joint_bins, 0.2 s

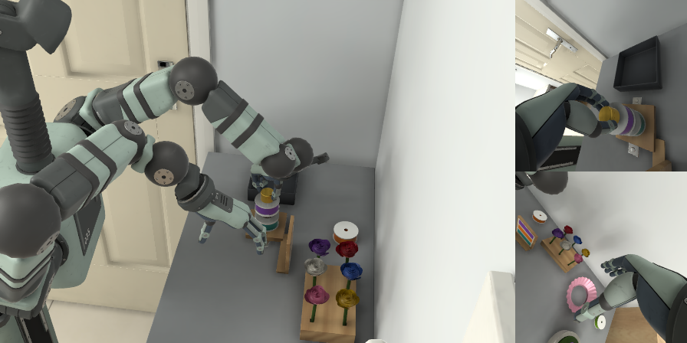R joints 161 27 65 125 66 -20 5, 411 -104 305, 0 0 -100, 100 0 0, 81, tips 13 -10 103, 18 89 104, 3 90 105, -11 90 102. L joints 127 -9 15 82 67 -64 93, 468 234 116, -1 0 -100, 67 -74 0, 25, tips 13 -19 105, 20 -56 105, 5 -58 105, -8 -36 47. Torso joints 691. Base. Camera 483 -871 1112, -3 76 -65, 100 4 1

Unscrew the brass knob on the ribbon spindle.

128 128 128 128 128 128 128 255 128 128 128 128 128 128 128 128 128 128 128 128 111 131 108 95 137 75 163 33 128 130 128 128 128 128 128 127 128 128 128 128 128 128 128 128
